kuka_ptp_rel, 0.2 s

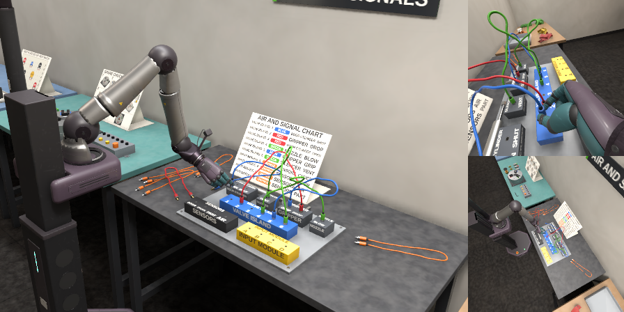R joints 25 54 10 114 63 -56 40, 505 -265 930, 65 -30 -70, -42 -91 0, 2, tips 17 36 124, 16 60 125, 7 45 63, -10 43 56, -22 42 51. Torso joints 780. Base. Camera -658 -1324 1726, 68 61 -40, 67 -74 2

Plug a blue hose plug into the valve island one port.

PTP_REL {A1 -0.28, A2 2.89, A3 -0.44, A4 -1.12, A5 -1.71, A6 -0.84, A7 2.29}
GRIP(0.0)
SET_thumb({thumb_x -0.9, thumb_y -0.2, thumb_z -0.3})
